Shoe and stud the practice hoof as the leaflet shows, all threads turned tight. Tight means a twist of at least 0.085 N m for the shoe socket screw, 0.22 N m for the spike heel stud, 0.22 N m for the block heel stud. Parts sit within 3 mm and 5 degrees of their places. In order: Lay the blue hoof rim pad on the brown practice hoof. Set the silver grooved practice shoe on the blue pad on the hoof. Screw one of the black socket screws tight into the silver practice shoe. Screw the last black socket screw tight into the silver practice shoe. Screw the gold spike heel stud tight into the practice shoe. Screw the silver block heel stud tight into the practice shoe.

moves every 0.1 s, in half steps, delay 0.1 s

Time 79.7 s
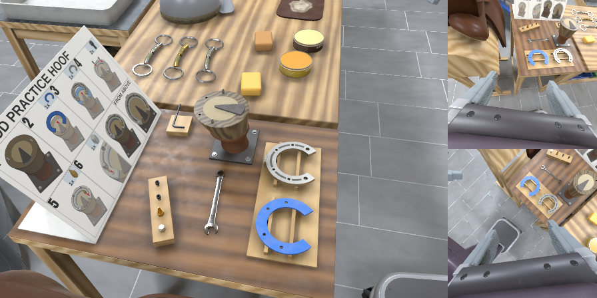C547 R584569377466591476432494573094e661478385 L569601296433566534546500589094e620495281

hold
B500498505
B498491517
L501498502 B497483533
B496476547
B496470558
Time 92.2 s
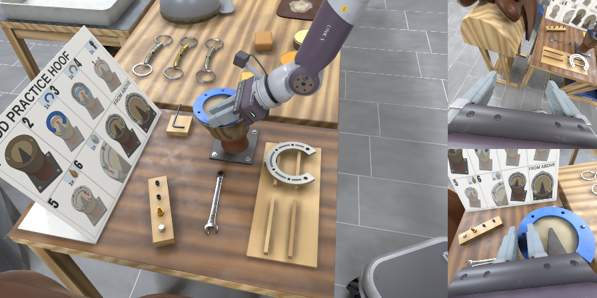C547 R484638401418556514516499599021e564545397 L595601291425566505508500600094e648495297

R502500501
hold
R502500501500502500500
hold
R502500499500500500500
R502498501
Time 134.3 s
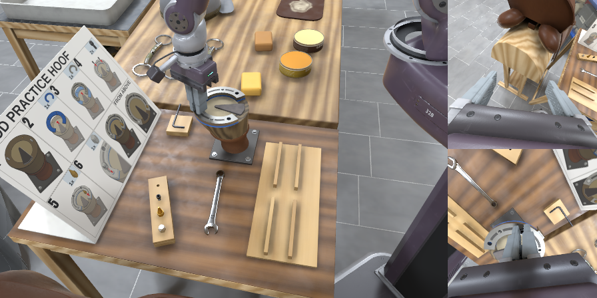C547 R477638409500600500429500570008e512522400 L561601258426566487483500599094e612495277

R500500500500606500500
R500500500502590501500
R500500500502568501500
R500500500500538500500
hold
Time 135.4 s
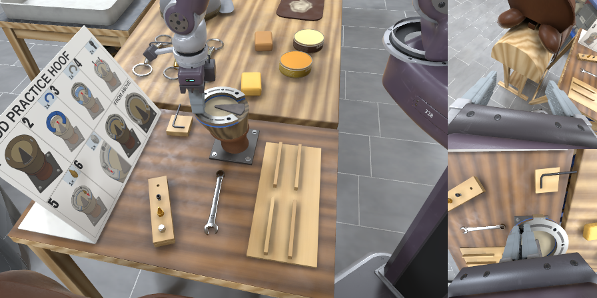C547 R477638409500600500505500600008e512522400 L561601258426566487483500599094e612495277

R500500500499444502509
R502500499500418500500
R502498499500400500500
R502498499500394500500
R502498501500390500500
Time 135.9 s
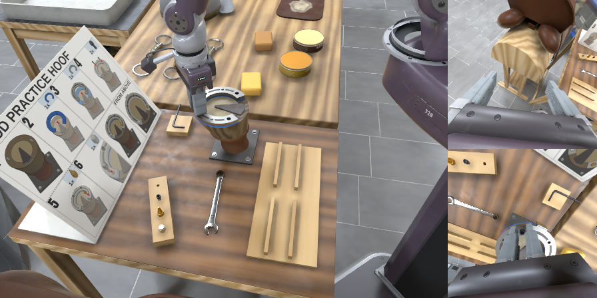C547 R476638409499600500449500586017e512522399 L561601258426566487483500599094e612495277

R502498501500390500500
R502498499499392502500
R502498499499392502500
R502498501500392500500
R502498501500392500500
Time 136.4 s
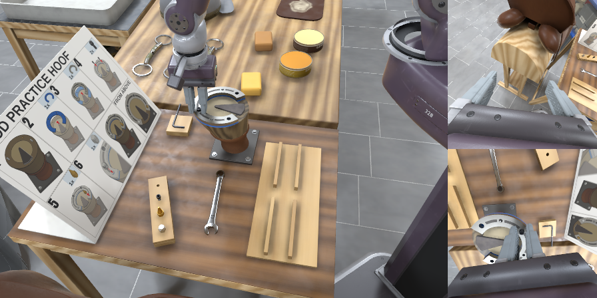C547 R476638409499600500400499499017e513522399 L561601258426566487483500599094e612495277

R502498499500390500500
R502498499500390500500
R502498501500392500500
R504498501500392500500
R504498499500392500500
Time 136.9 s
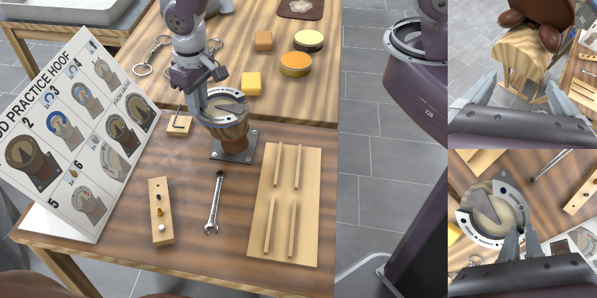C547 R476638409499600500451499413017e512522400 L561601258426566487483500599094e612495277

R502498499500390500500
R502498501500390500500
R502498501500392500500
R502498499499392502500
R502496499499392502500
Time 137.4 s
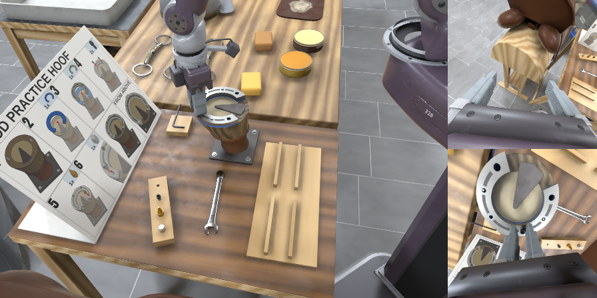C547 R476638409500600500550500414017e512522400 L561601258426566487483500599094e612495277

R502496501500390500500
R502498501500390500500
R502498499499394502500
R502498499499410502500
R502498501502434501500
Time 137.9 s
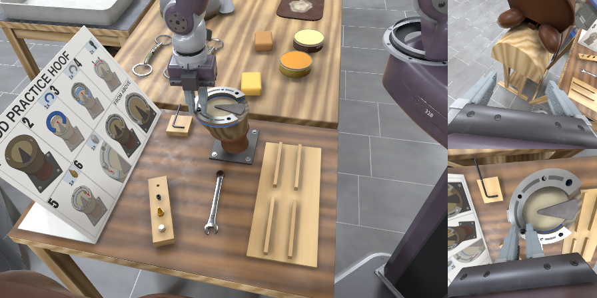C547 R477638409499600499600501499017e513522400 L561601258426566487483500599094e612495277

R502498501502464501500
R502498499500488500500
hold
hold
R502498501500500500483
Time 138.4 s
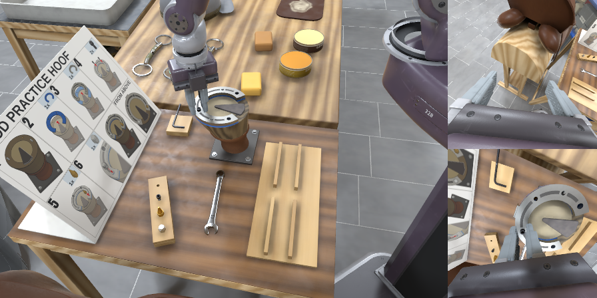C547 R477638409499600500595501531017e513522399 L561601258426566487483500599094e612495277

hold
R500496500
hold
R500496500499506502500
R500496500499528502500
R500496500500554500500
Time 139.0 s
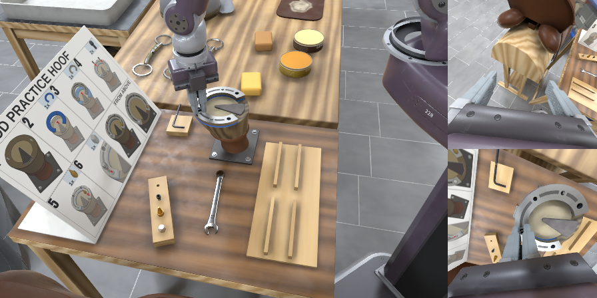C547 R477638409500600500596500529008e513522399 L561601258426566487483500599094e612495277

R500496500502580501500
R500496500502598501500
R500496500500608500500
R500496500500610500500
R500496500500608500500
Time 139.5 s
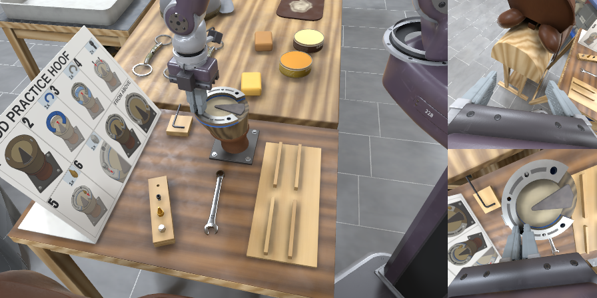C547 R477638409500600500588500453008e513522399 L561601258426566487483500599094e612495277

R500496500500608500500
R500496500500610500500
R500496500500610500500
R500496500500610500500
R500496500502610501500
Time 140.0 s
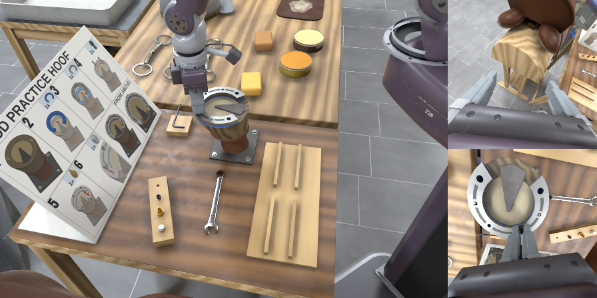C547 R477638409500600500504500400008e513522399 L561601258426566487483500599094e612495277

R500498500502608501500
R500498500500608500500
R500498500500610500500
R500498500500610500500
R500498500502610501500
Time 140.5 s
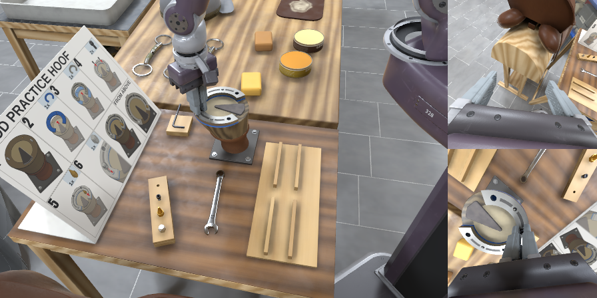C547 R477638409500600500416500446008e513522399 L561601258426566487483500599094e612495277

R500498500502608501500
R500498500500608500500
R500498500499610502500
R500498500500610500500
R500498500500608500500
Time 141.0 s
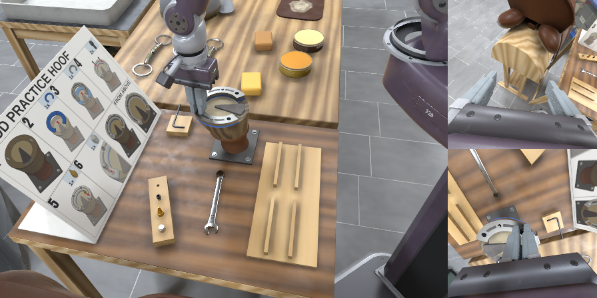C547 R477638409500600500411500545008e513522399 L561601258426566487483500599094e612495277

R500498500502610501500
R500498500502606501500
R500498500502588501500
R500498500502568501500
R500498500502538501500
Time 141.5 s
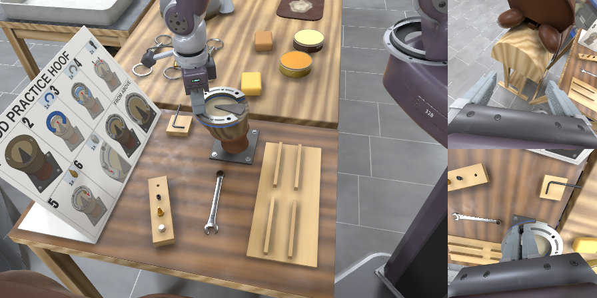C547 R477638409500600500488500599008e513522399 L561601258426566487483500599094e612495277

R500498500499512502500
hold
hold
R500498500500472500510
R500498500500442500509
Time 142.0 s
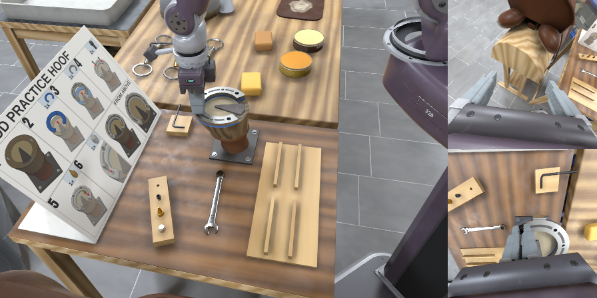C547 R477638409499600500505500600008e513522400 L561601258426566487483500599094e612495277

R502498499499416502500
R502498499499400502500
R502498499500394500500
R504498499500390500500
R504498499500390500500
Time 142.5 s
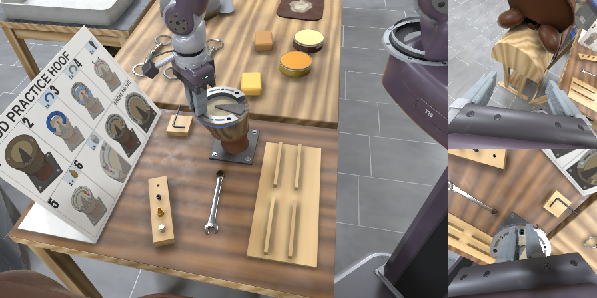C547 R476638409499600500432500574017e513522399 L561601258426566487483500599094e612495277

R502496501500392500500
R502496501499392502500
R502498501499390502500
R502498499500390500500
R502498499500392500500
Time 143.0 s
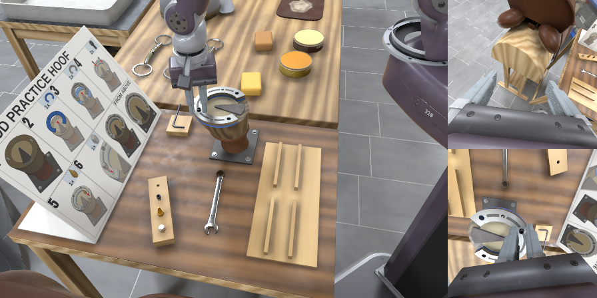C547 R476638409499600500402499478017e513522399 L561601258426566487483500599094e612495277

R502498499500392500500
R502498501500390500500
R502498501500390500500
R502498499500392500500
R502498499500392500500
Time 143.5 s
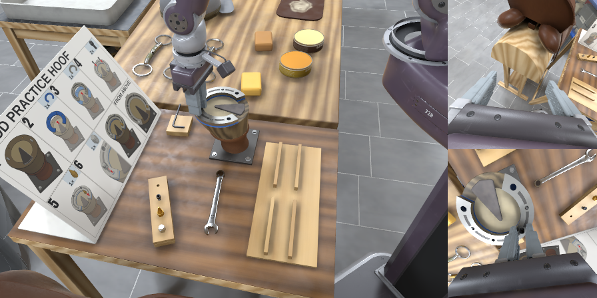C547 R476638409499600500470499405017e513522399 L561601258426566487483500599094e612495277

R502498501500392500500
R502498501500390500500
R502496501499392502500
R502496499499392502500
R502498499502392501500
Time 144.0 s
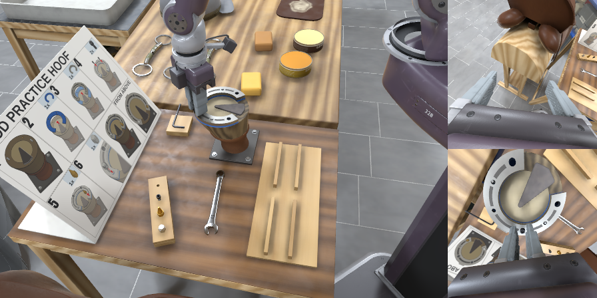C547 R476638409499600499567500426017e513522399 L561601258426566487483500599094e612495277

R502498499502390501500
R502498501500394500500
R502498501500410500500
R502498501499432502500
R502498499499462502500
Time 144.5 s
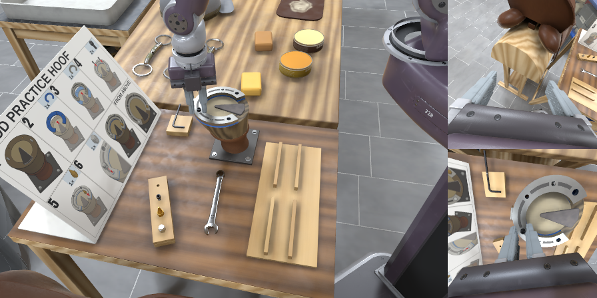C547 R476638409499600500599500514017e513522399 L561601258426566487483500599094e612495277

hold
hold
hold
R502498501500500500483
R504498501
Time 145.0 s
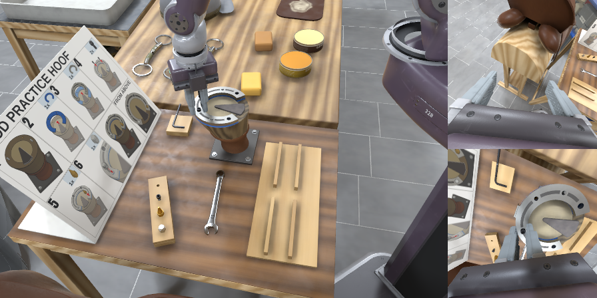C547 R476638409499600500595501531017e513522399 L561601258426566487483500599094e612495277

hold
hold
R501498498500510500500
R501498498500526500500
R501498498500552500500
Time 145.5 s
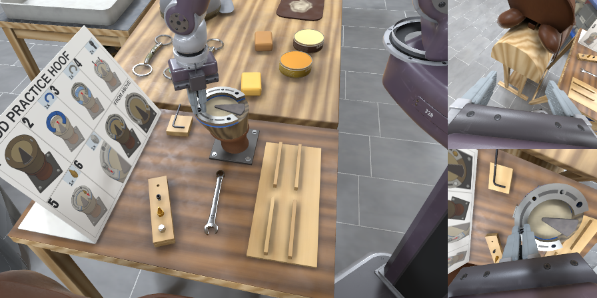C547 R477638409499600500597501525008e513522399 L561601258426566487483500599094e612495277

R501498498500584500500
R501498498500602500500
R501498498500608500500
R501498498500610500500
R501498498500610500500
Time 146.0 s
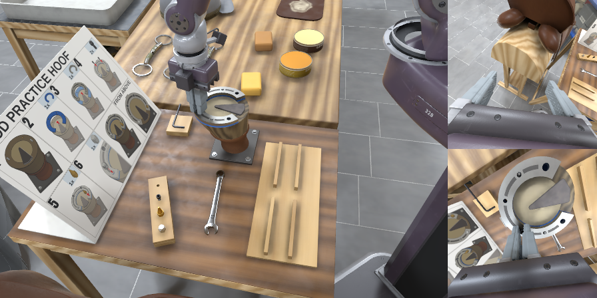C547 R477638409499600500583501444008e513522399 L561601258426566487483500599094e612495277

R501498498500610500500
R501498498500610500500
R500498500500610500500
R500498500500610500500
R500498500500610500500
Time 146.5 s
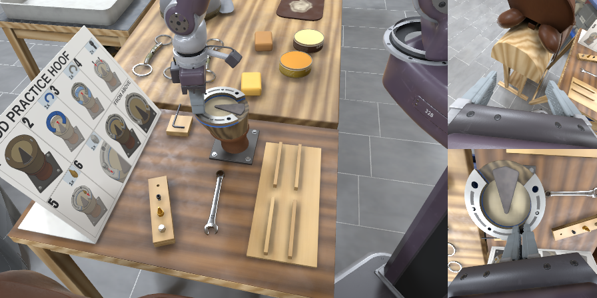C547 R477638409499600500493500400008e513522399 L561601258426566487483500599094e612495277

R500498500500610500500
R500498500500608500500
R500498500500608500500
R500498500500608500500
R500498500502608501500
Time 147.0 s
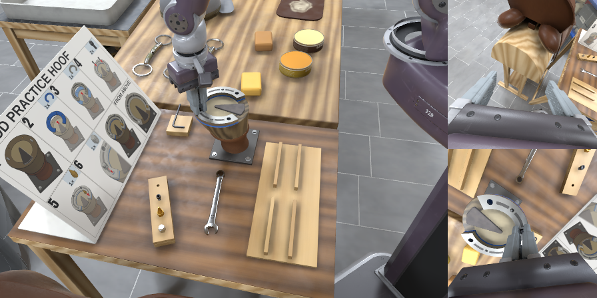C547 R477638409500600500410500456008e513522399 L561601258426566487483500599094e612495277

R500498500502610501500
R500498500500610500500
R500498500500608500500
R500498500500608500500
R502498501502594501500
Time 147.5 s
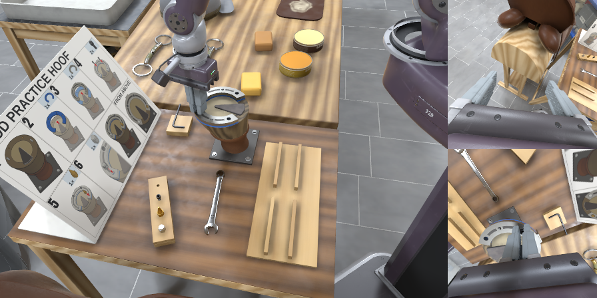C547 R477638409500600499417500555008e513522399 L561601258426566487483500599094e612495277

R502498501502564501500
R502498501500536500500
R502498501500516500500
R502498501500494500500
hold
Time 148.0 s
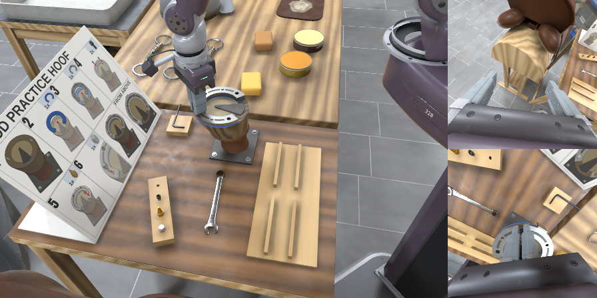C547 R477638409500600500447500584007e513522399 L561601258426566487483500599094e612495277

hold
hold
hold
R502498501500516500500
R502498501500530500500
R502498501500524500500
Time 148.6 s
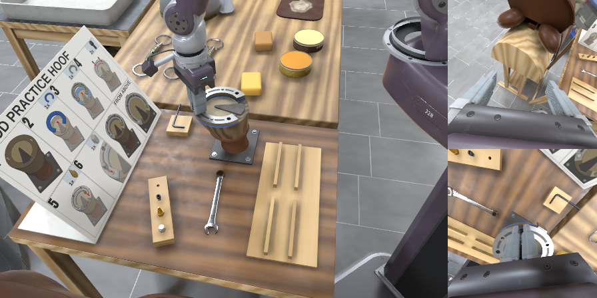C547 R477638409500600500450500587007e513522399 L561601258426566487483500599094e612495277

hold
hold
R502498501500502500521
hold
hold
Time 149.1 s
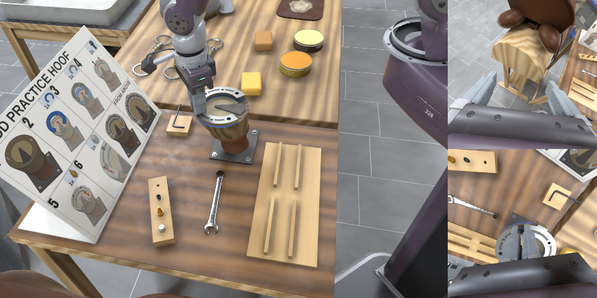C547 R477638409500600500457500590025e513522399 L561601258426566487483500599094e612495277

hold
hold
hold
R502484499500478500500
R499472496500452500500
R492472479500426500500
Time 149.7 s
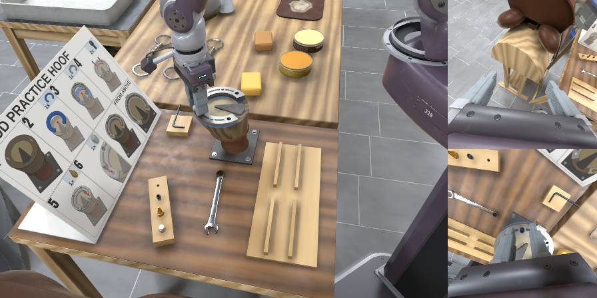C547 R476636409500600500447500585028e513521399 L561601258426566487483500599094e612495277

R482478461500406500500
R475492449500400500500
R471506442500398500500
R469520441500398500500
R471528443498398499500
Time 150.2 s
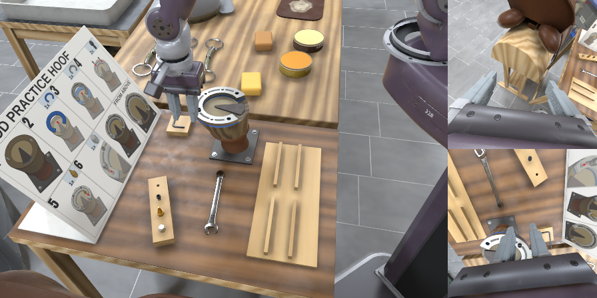C547 R470634397500600501401500510028e512521392 L561601258426566487483500599094e612495277

R474536446498398499500
R475540449498398499500
R475540451498398501500
R475540451498398501500
R475542451499396502500
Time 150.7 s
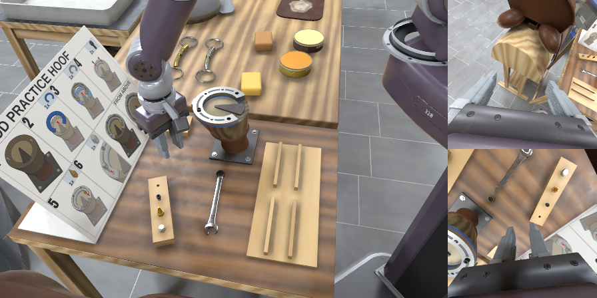C547 R462645382500600500437500423028e505532383 L561601258426566487483500599094e612495277

R475542451499398502500
R478538454498398499500
R478532460498400499500
R484526468499418502500
R490518478499444502500
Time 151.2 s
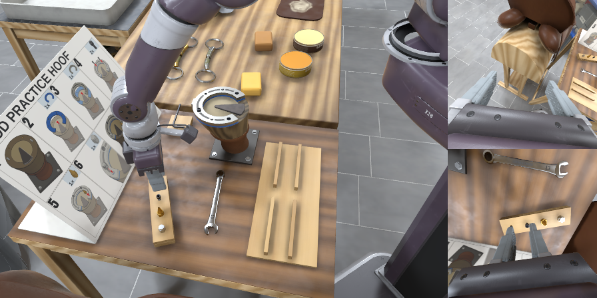C547 R455656369500600500527500404028e501546374 L561601258426566487483500599094e612495277

R497508489500470500500
hold
hold
hold
hold
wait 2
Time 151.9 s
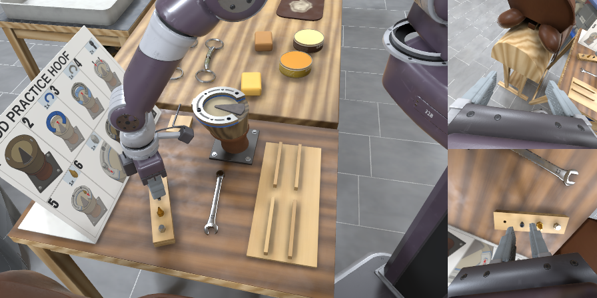C547 R454658367500600501545501411028e501549372 L561601258426566487483500599094e612495277

R499498502
hold
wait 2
R502514499498498501500
R504530499
R504534501
